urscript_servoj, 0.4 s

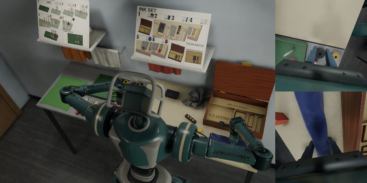R joints 46 85 -74 114 74 -65 -58, 338 -408 23, 3 0 -100, 100 -1 3, 47. L joints 81 75 -97 125 84 -72 -41, 349 277 96, 0 -15 -99, -100 0 -1, 29. Torso joints 430. Base. Camera -568 -419 1512, 56 36 -75, 39 -91 -15
servoj([0.8080, 1.4749, -1.2930, 1.9823, 1.2836, -1.1313, -1.0042]) # right
rq_move(145) # right
servoj([1.4146, 1.3053, -1.6981, 2.1734, 1.4692, -1.2503, -0.7096]) # left
rq_move(188) # left
set_torso([0.430])
set_base([0.000, 0.000, 0.0000])

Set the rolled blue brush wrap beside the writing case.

servoj([0.8138, 1.4548, -1.2907, 1.9636, 1.2978, -1.1701, -1.0131]) # right
rq_move(151) # right
